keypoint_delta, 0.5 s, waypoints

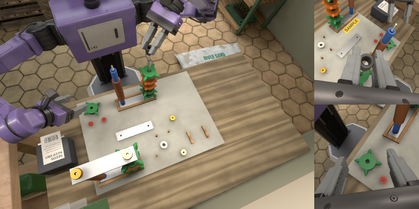R -272 607 264, 34 70 63, 88 0 -47, 66. L -1 429 385, -48 64 -60, -78 0 63, 23. Base. Camera 786, 5 91 40, 100 -6 0

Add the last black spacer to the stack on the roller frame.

R538601532438486501456486556 L500505500518500485483501514
